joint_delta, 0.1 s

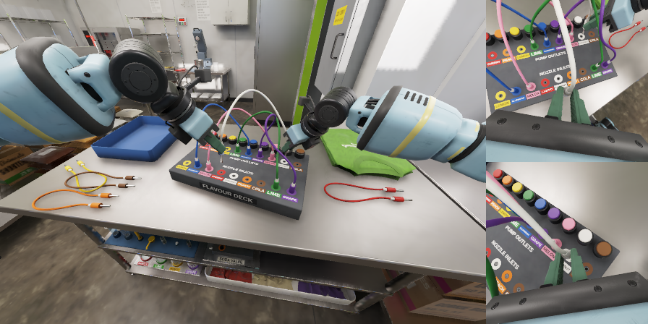R joints 127 35 -91 83 83 -62 23, 687 -154 986, 49 26 -83, 48 -88 1, 14. L joints 134 35 -83 101 94 -71 18, 559 63 1070, 35 -43 -83, -78 -62 0, 14. Torso joints 366. Base. Head 0 37. Camera 215 0 1282, 80 0 -60, 0 -100 0

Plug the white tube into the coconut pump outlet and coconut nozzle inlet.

R494502499502496505501486 L500500500501500500500487 E499500
